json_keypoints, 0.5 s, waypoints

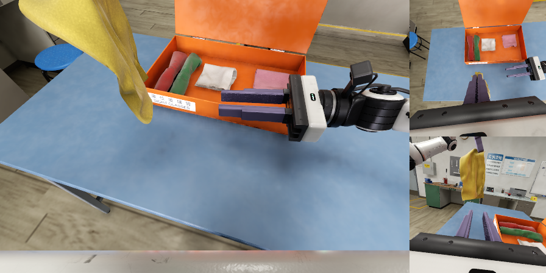R 415 -43 188, 18 98 -11, 98 -18 0, 30. L 422 134 405, 42 -8 -91, -18 -98 0, 3. Base. Head 0 55. Camera 142 0 460, 57 0 -82, 0 -100 0
{"right": {"points": [393.9, -160.2, 200.7, 390.5, -38.3, 187.7, 439.5, -47.1, 187.8]}, "left": {"points": [371.9, 142.9, 513.9, 419.8, 122.4, 405.2, 423.9, 144.7, 405.2]}, "base": [0.0, 0.0, 0.000], "head": [-0.001, 0.959]}

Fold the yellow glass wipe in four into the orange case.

{"right": {"points": [398.7, -143.2, 207.4, 394.8, -22.0, 192.2, 441.0, -29.6, 192.1]}, "left": {"points": [375.1, 152.6, 511.9, 418.2, 123.8, 403.2, 425.9, 142.5, 403.2]}}
